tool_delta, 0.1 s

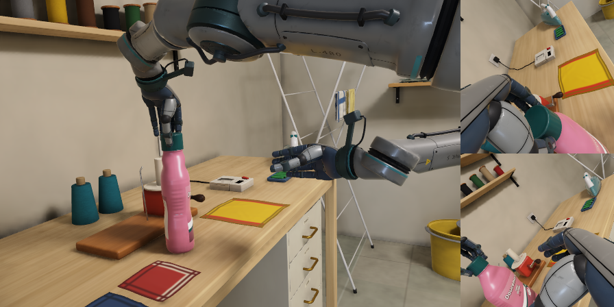R 87 163 768, -98 17 12, 12 0 99, 93, tips 15 -10 122, 21 103 119, 4 105 123, -13 106 120, -29 101 99. L -138 113 849, -1 100 0, -11 0 -99, 41, tips 16 -19 122, 21 -75 123, 3 -74 123, -13 -68 120, -27 -70 108. Camera 369, -1 18 98, 100 6 0

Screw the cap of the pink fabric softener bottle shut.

R501499499500500500500t499499500i500500500r500500500l500500500 L501501500500500500485t503462485i499522495m501515495r500500500l500500500
